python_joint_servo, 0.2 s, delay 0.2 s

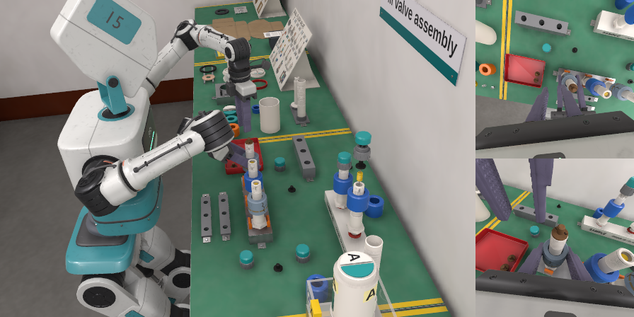R joints 111 -7 -110 113 -126 78 -62, 437 113 126, 72 17 -67, 23 -97 0, 55. L joints 123 39 -101 102 117 -94 83, 421 163 240, 0 0 -100, 36 -93 0, 33. Torso joints 289. Base. Camera 393 -1103 994, 0 82 -57, 99 -5 -8
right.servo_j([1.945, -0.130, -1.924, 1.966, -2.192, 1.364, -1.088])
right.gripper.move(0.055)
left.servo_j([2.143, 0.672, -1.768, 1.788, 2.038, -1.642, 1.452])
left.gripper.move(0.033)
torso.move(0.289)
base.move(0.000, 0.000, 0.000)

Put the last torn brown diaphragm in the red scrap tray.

right.servo_j([1.947, -0.129, -1.922, 1.966, -2.191, 1.363, -1.089])
right.gripper.move(0.046)
left.servo_j([2.130, 0.520, -1.745, 1.688, 2.060, -1.625, 1.504])
